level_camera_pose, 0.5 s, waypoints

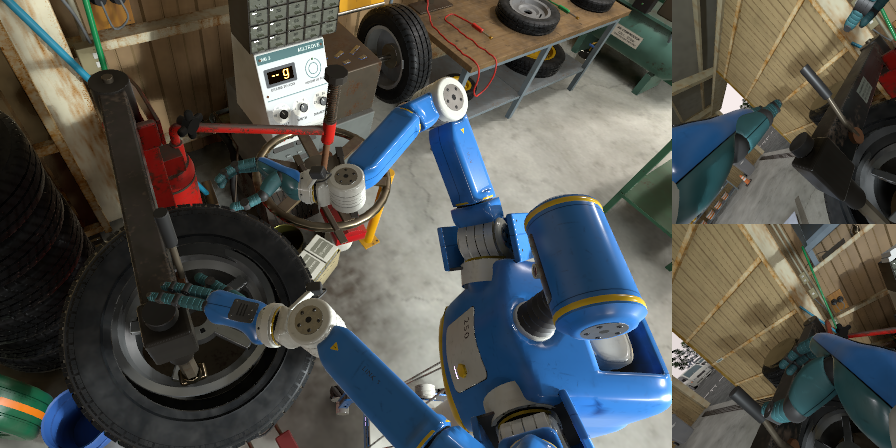R -128 646 520, -85 20 -49, -49 5 87, 55, tips 15 11 124, 21 82 125, 4 82 125. L -133 719 296, -45 88 10, 86 47 -20, 30, tips 55 -104 74, 27 -143 97, 4 -154 102. Base. Camera 2181, 9 81 58, 99 -11 0
R468661380415520451451505587055t500500500i500500500m500500500 L467680324455588510586547480030t500500500i500500500m500500500 B500500500

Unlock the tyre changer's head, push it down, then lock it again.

R469661380415520451451505587056i500501500 L467680324454588511586547480030t501500500
